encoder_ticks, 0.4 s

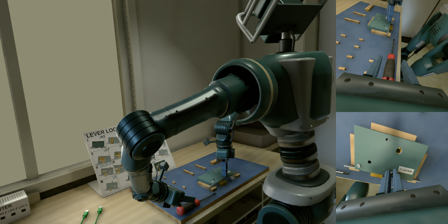R joints 78 16 -118 111 -113 66 -105, 303 -27 57, 0 0 -100, 46 -89 0, 8. L joints 30 81 -83 104 -25 46 -129, 258 255 77, 0 -87 -49, -100 0 0, 50. Torso joints 487. Base. Camera -350 806 550, 76 -62 -19, -64 -77 -7
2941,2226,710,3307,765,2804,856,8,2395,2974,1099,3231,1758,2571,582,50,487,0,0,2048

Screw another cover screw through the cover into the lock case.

2862,2261,793,3308,722,2879,1460,0,2395,2974,1099,3230,1758,2571,582,50,487,0,0,2048
